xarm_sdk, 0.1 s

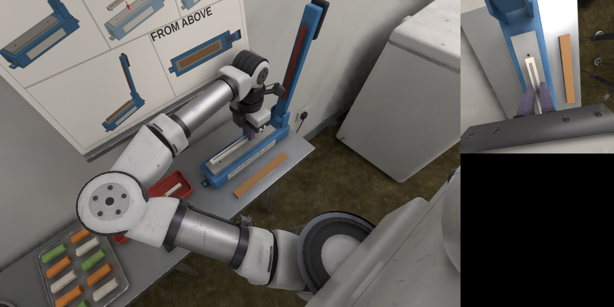R 596 -142 109, -1 1 -100, -100 0 1, 13. Base. Camera 293 134 646, 45 -30 -84, -63 -78 -6
arm.set_servo_cartesian([595.8, -141.6, 108.5, 179.5, 0.3, -90.2])
arm.set_gripper_position(99)
base.move(0.0, 0.0, 0.0)

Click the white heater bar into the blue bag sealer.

arm.set_servo_cartesian([599.5, -156.4, 100.5, 179.7, 0.1, -90.3])
arm.set_gripper_position(0)
